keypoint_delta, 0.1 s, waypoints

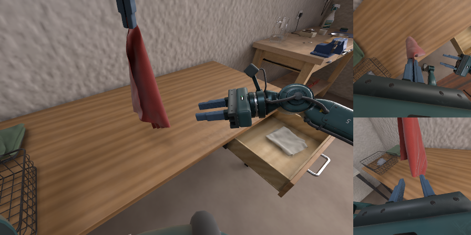R 71 264 340, -91 34 25, 26 -1 97, 40. L -103 56 392, -4 98 19, 96 9 -27, 2. Base. Head 9 40. Camera 1306, 0 65 76, 100 0 0

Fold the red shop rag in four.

R503502493500501508504501507 L499501500496498506507498509 B500500500 E495500
